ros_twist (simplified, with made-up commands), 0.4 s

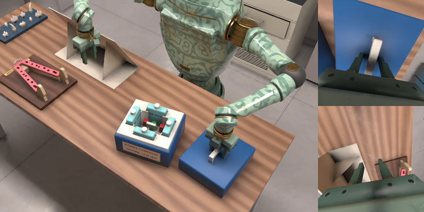R 538 -244 217, 4 0 -100, 100 -3 4, 42. L 526 406 90, 0 0 -100, 3 100 0, 46. Base. Camera 1260 687 1215, -52 -40 -75, -61 79 0

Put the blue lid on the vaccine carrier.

right_twist: {linear: {x: 0.000, y: 0.000, z: 0.000}, angular: {x: 0.00, y: 0.00, z: 0.00}}
right_gripper: {position: 0.042}
left_twist: {linear: {x: -0.001, y: 0.000, z: 0.003}, angular: {x: 0.00, y: 0.01, z: 0.00}}
left_gripper: {position: 0.011}
cmd_vel: {linear: {x: 0.000, y: 0.000}, angular: {z: 0.000}}
